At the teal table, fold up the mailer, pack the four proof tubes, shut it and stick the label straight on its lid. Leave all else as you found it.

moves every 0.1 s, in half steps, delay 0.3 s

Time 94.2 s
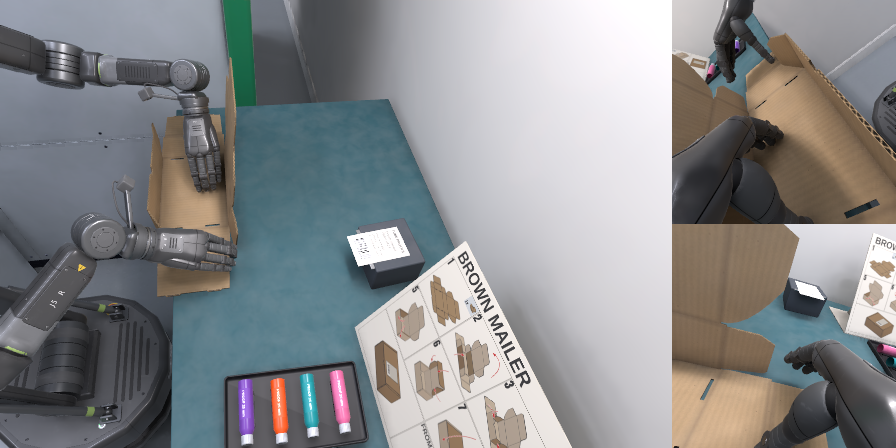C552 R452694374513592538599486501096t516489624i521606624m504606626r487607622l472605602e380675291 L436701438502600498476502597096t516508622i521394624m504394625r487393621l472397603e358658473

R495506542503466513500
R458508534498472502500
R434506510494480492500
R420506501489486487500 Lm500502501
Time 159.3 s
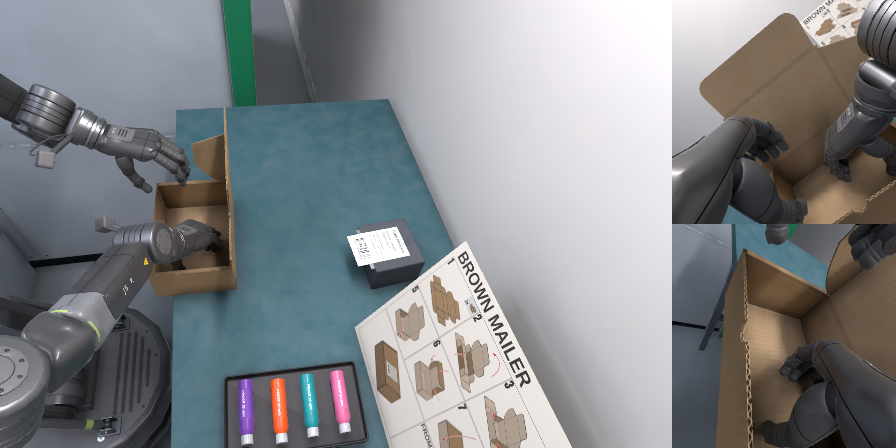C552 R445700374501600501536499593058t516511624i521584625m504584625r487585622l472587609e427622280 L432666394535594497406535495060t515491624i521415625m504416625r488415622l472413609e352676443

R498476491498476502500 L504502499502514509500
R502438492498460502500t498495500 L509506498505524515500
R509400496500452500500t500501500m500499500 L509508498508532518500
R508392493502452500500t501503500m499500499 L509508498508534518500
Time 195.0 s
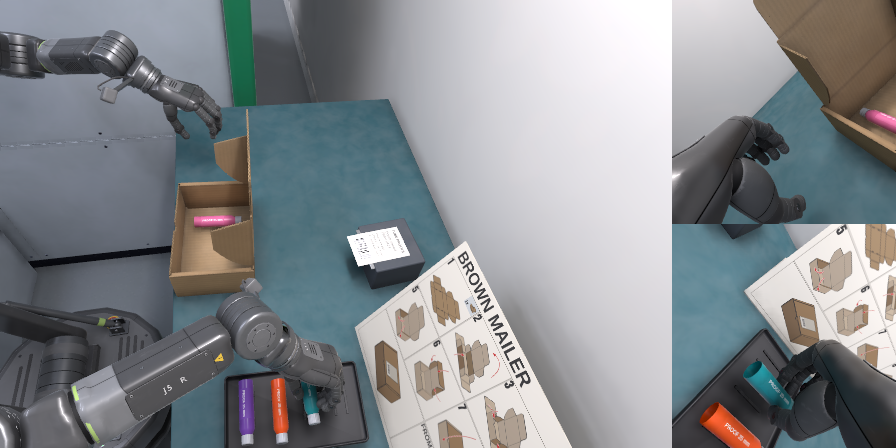C552 R507687306500595468594511531019t515529624i521563626m504563626r488557621l472559609e422630268 L440672440525597497404525510052t515487624i521420625m503419625r488419622l473417609e335655474

R400474566510438502500e475486456
R395480559514444503500
R390482556516450503500
R386484555518450502500
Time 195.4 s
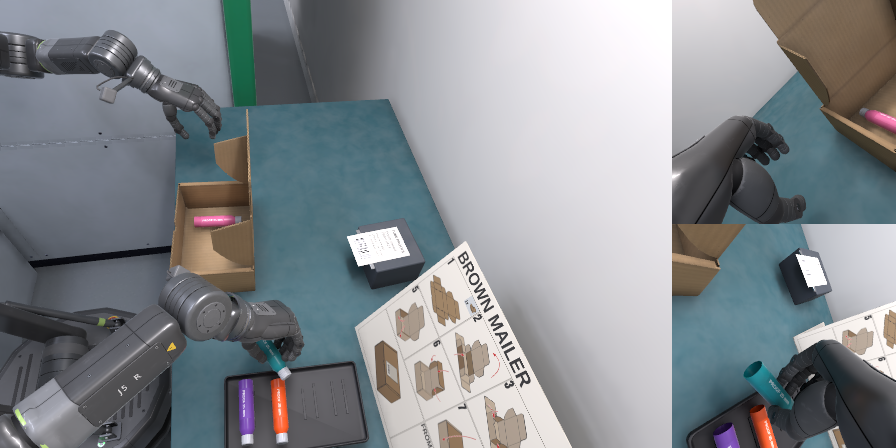C552 R489681320512596473571510570019t515529624i521563626m504562626r488557621l472559609e417629257 L439672440525597497404525510052t515487624i521420625m503419625r488419622l473417609e335655474

R389486558516448501500
R400484564511444498500t501516496
R413482571505440497500
R421480581501438494500
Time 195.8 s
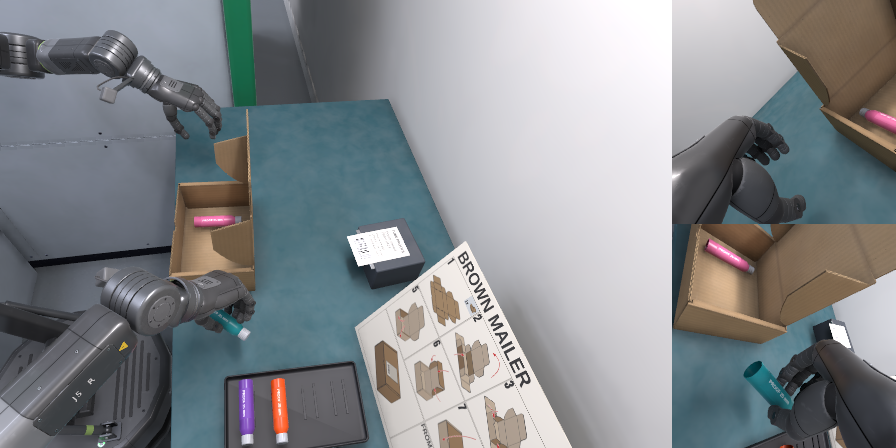C552 R467678332519598489541502591019t515529624i521563626m504562626r488557621l472559609e411627249 L439672440525597497404525510052t515487624i521420625m503419625r488419622l473417609e335655474

R432482585499442494500
R455488594501460494500t501514496m501495498
R475494603505476497500t501513496i499491497r499500500e545516573
R491500608506490499500
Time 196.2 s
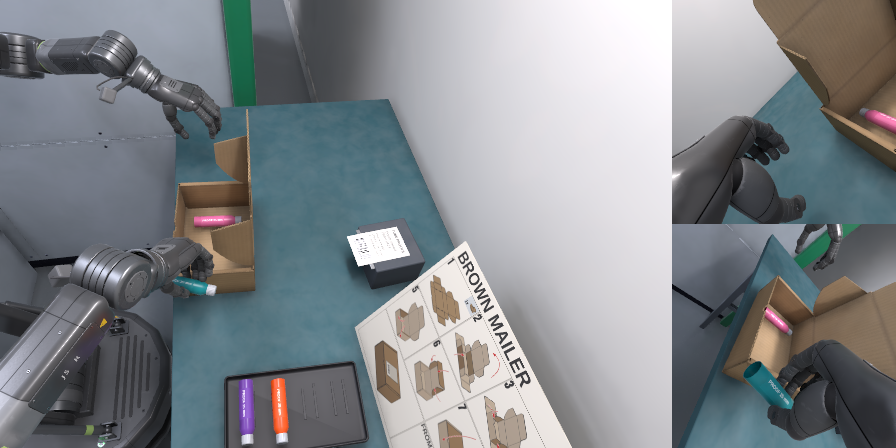C552 R450674347524597501501499600019t515529624i521563626m504562626r488557621l472559609e411628250 L439672440525597497404525510052t515487624i521420625m503419625r488419622l473417609e335655474

R500504611508498500500t501512496r500499500
R514512605509500496500t501514496r501498499
R525522591512502492500t501516495i500491497
R536542567513502488500t502519494i500489496m500494497
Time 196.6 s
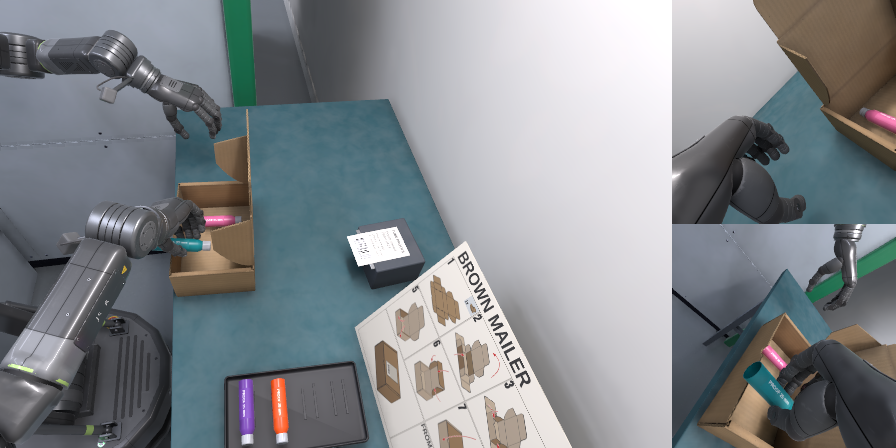C552 R446674369526596507485497599019t515529624i521563626m504562626r487556621l472559609e420631264 L439672440525597497404525510052t515487624i521420625m503419625r488419622l473417609e335655474

R542562542513502488500t502520494
R533580519
R517584506505500495500t501521493i499488496
R505574497t501522493
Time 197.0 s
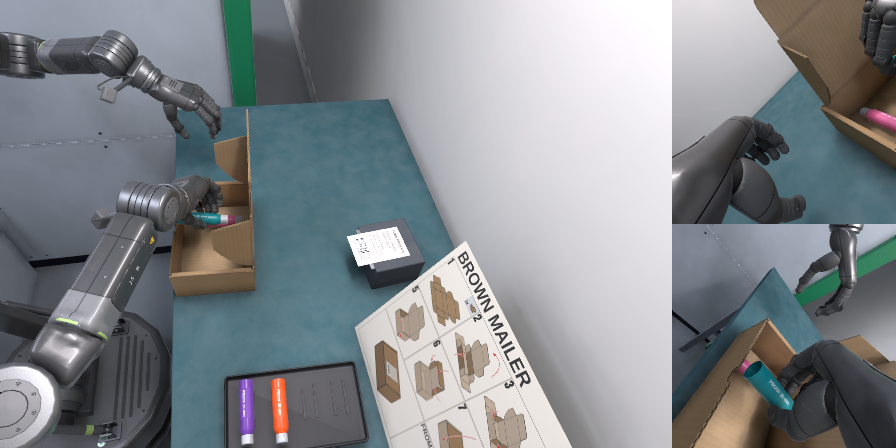C552 R452680386530594514486490598018t515529624i521563625m504562625r488556621l472559609e424637280 L439672440525597497404525510052t515487624i521420625m503419625r488419622l473417609e335655474

R499558496
R499530496
hold
Rt501520493
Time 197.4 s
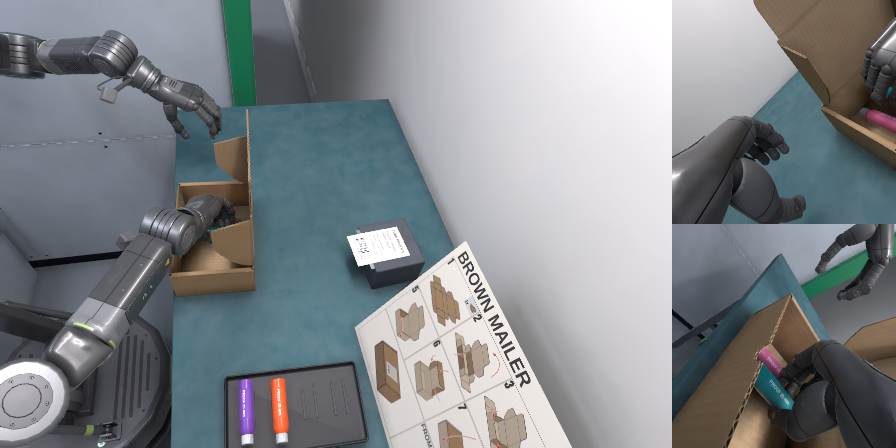C552 R455696389533593517485488598018t515529624i521563625m504562625r488556621l472559609e421645284 L439672440525597497404525510052t515487624i521420625m503419625r488419622l473417609e335655474

hold
Rt501518494i500489497
Rt500509498i500495499m500497499r500499500
R499498496t500499500i500499500m500501500r500501500
